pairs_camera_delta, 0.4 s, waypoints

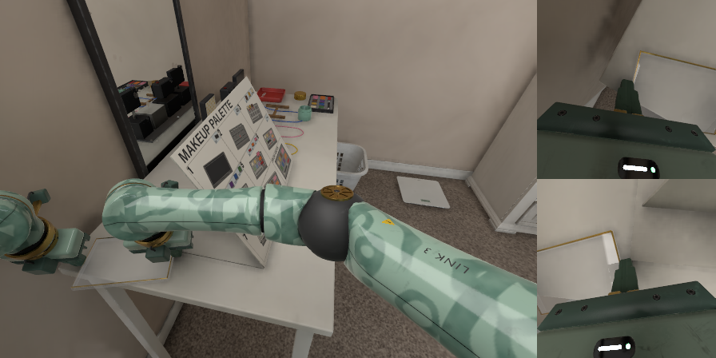R -201 157 555, -1 54 84, 100 -7 6, 0. L -402 171 537, -7 52 85, 99 -3 11, 0. Base. Camera 488, 0 -78 -62

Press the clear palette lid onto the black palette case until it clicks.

R: position x=-8 y=-10 z=-13 rotation rx=-0.2 ry=-1.1 rz=+0.7 | L: position x=+11 y=-13 z=-8 rotation rx=+0.0 ry=+1.5 rz=-0.9 | base forward=+0 left=+0 turn_left=+0.0
